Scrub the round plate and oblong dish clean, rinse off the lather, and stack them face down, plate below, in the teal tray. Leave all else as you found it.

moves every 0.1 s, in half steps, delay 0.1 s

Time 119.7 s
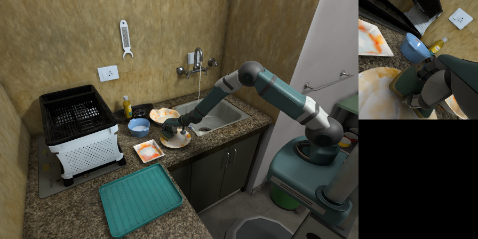C535 R481683473477596514417473548035t515519625i522570626m504569626e567571427

R473508453499490498500
R493508488499498498500
R517508528500506500500
R531508549500510500500
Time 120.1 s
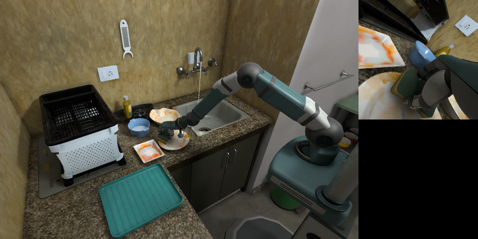C535 R477683466477597513414474544035t514520625i522570626m504569626e565572424

R530508548499510498500
R507508512499502498500
R486508476502494499500
R473508453502490499500
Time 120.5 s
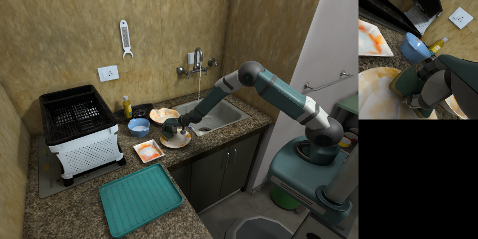C535 R481683473478597514417474548035t515519625i522570626m504569626e567571427

R474508454499492498500
R493508488499498498500
R517508528499506498500
R530508548500510500500
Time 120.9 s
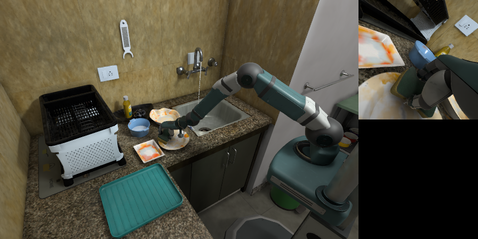C535 R477683466477597513414474544035t513520625i522570626m504569626e565572424

R530508548500510500500
R510508513499502498500
R486508476500494497500
R473508453500490497500
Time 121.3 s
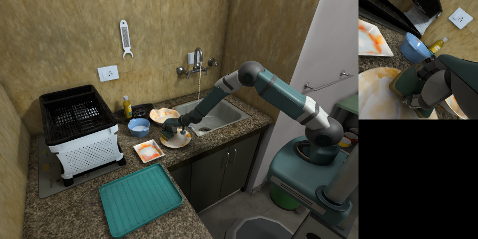C535 R481683473478596514417474548035t515519625i522570626m504569626e567571427

R473508453500492500500
R493508488500498500500
R517508528499506498500
R530506548499510498500
